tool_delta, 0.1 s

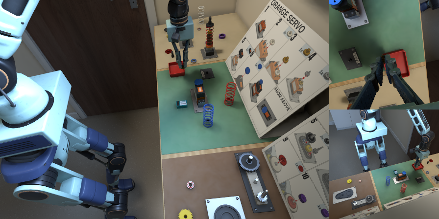R 4 515 698, -1 100 1, -100 -1 -6, 8. Base. Camera 589, -11 75 65, 99 14 0

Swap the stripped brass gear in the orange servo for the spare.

R475516491500500500492 B500500500
